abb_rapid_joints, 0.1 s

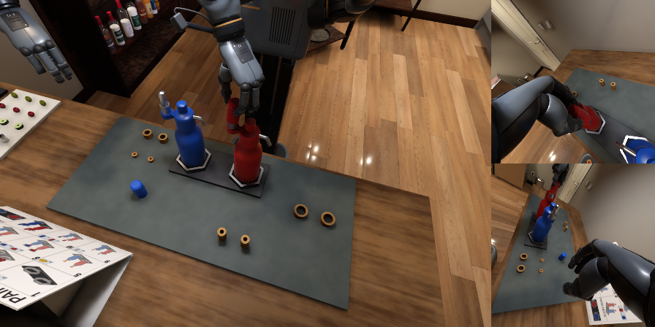R joints 111 102 -104 88 140 -74 -57, 532 -431 307, 1 0 -100, 51 86 1, 30, tips 17 24 124, 26 70 124, 6 70 125, -13 40 67. L joints 130 46 -100 113 106 -92 145, 507 17 310, 3 -13 -99, -49 -87 10, 25, tips 17 -25 124, 25 -66 124, 6 -67 124, -14 -43 56. Torso joints 721. Base. Camera 910 147 704, -54 -13 -83, -28 96 4
T_ROB_R: MoveAbsJ [111.2,101.6,-104.0,88.1,139.7,-74.0,-57.0], vmax, fine, tool0;
T_ROB_R: g_MoveTo 29.6;
T_ROB_R: Set_thumb [16.5,23.9,123.6];
T_ROB_R: Set_index [25.6,70.0,124.3];
T_ROB_R: Set_middle [5.6,69.9,124.7];
T_ROB_R: Set_ring [-13.1,40.3,66.7];
T_ROB_L: MoveAbsJ [130.3,46.3,-100.3,113.3,106.0,-91.5,145.5], vmax, fine, tool0;
T_ROB_L: g_MoveTo 24.6;
T_ROB_L: Set_thumb [16.9,-25.1,123.8];
T_ROB_L: Set_index [25.2,-65.6,124.4];
T_ROB_L: Set_middle [5.6,-66.7,124.5];
T_ROB_L: Set_ring [-13.6,-42.9,56.3];
Set_torso [720.6];
Set_base [0.0,0.0,0.0];

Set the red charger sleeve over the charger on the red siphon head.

T_ROB_R: MoveAbsJ [111.1,101.5,-104.0,88.0,139.8,-74.0,-57.1], vmax, fine, tool0;
T_ROB_R: g_MoveTo 30.0;
T_ROB_R: Set_thumb [16.7,24.3,123.6];
T_ROB_R: Set_index [25.4,70.0,124.3];
T_ROB_R: Set_ring [-13.1,40.2,66.8];
T_ROB_L: MoveAbsJ [130.3,43.8,-100.2,111.1,106.7,-93.4,144.6], vmax, fine, tool0;
T_ROB_L: g_MoveTo 9.2;
T_ROB_L: Set_thumb [18.1,-39.6,120.6];
T_ROB_L: Set_index [25.2,-58.9,122.5];
T_ROB_L: Set_middle [5.6,-59.8,121.9];
T_ROB_L: Set_ring [-13.5,-43.0,56.3];
